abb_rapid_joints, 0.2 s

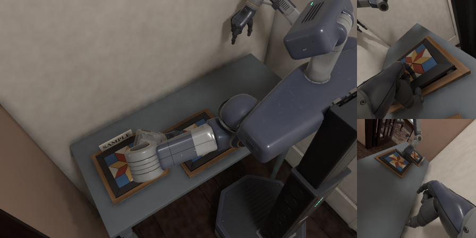R joints 33 75 -47 66 92 -105 -60, 534 -169 273, 0 0 -100, -4 100 0, 53, tips 15 0 124, 15 93 126, 6 43 74, -10 40 66, -22 39 60. L joints 80 93 -135 92 -31 51 62, 316 314 29, 0 -10 -99, -4 99 -10, 14, tips 18 -27 107, 18 -66 108, 6 -45 62, -10 -42 56, -22 -42 51. Torso joints 608. Base. Camera -273 571 1133, 54 -25 -81, -51 -86 -8
T_ROB_R: MoveAbsJ [32.5,75.5,-46.8,66.0,91.8,-105.1,-60.0], vmax, fine, tool0;
T_ROB_R: g_MoveTo 53.1;
T_ROB_R: Set_thumb [15.2,-0.1,124.5];
T_ROB_R: Set_index [14.8,92.8,125.6];
T_ROB_R: Set_middle [6.1,43.3,74.0];
T_ROB_R: Set_ring [-9.8,40.3,65.8];
T_ROB_R: Set_little [-21.6,39.1,59.6];
T_ROB_L: MoveAbsJ [80.2,92.5,-134.5,92.4,-30.8,51.3,62.4], vmax, fine, tool0;
T_ROB_L: g_MoveTo 13.6;
T_ROB_L: Set_thumb [17.6,-26.8,106.8];
T_ROB_L: Set_index [18.4,-65.9,108.0];
T_ROB_L: Set_middle [6.4,-44.8,62.5];
T_ROB_L: Set_ring [-10.4,-42.1,56.0];
T_ROB_L: Set_little [-22.0,-42.0,50.7];
Set_torso [607.9];
Set_base [0.0,0.0,0.0];

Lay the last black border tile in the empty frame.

T_ROB_R: MoveAbsJ [32.5,75.5,-46.7,66.0,91.8,-105.1,-59.9], vmax, fine, tool0;
T_ROB_R: g_MoveTo 52.6;
T_ROB_R: Set_thumb [15.8,0.1,124.3];
T_ROB_R: Set_middle [6.1,43.8,73.5];
T_ROB_R: Set_ring [-9.8,40.2,65.9];
T_ROB_R: Set_little [-21.4,39.1,59.7];
T_ROB_L: MoveAbsJ [80.2,91.8,-133.8,91.7,-32.1,52.3,62.7], vmax, fine, tool0;
T_ROB_L: g_MoveTo 0.0;
T_ROB_L: Set_thumb [18.1,-34.2,103.9];
T_ROB_L: Set_index [19.3,-58.0,104.6];
T_ROB_L: Set_middle [6.4,-44.8,62.4];
T_ROB_L: Set_ring [-10.1,-42.0,56.2];
T_ROB_L: Set_little [-21.6,-42.0,50.5];
Set_base [0.0,0.2,0.0];
